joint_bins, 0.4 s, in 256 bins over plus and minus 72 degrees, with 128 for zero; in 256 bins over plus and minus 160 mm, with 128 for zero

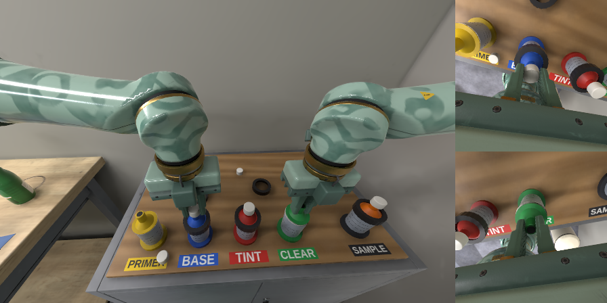R joints 136 47 -111 134 -97 93 -128, 356 -175 120, 0 0 -100, 1 -100 0, 16. L joints 124 24 -95 122 -100 100 -110, 357 55 134, 0 0 -100, 9 -100 0, 23. Torso joints 272. Base. Camera 180 -5 420, 79 -4 -62, -6 -100 0

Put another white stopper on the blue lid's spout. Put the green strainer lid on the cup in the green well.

127 128 124 129 126 123 130 0 127 128 127 128 127 127 128 83 127 128 128 128
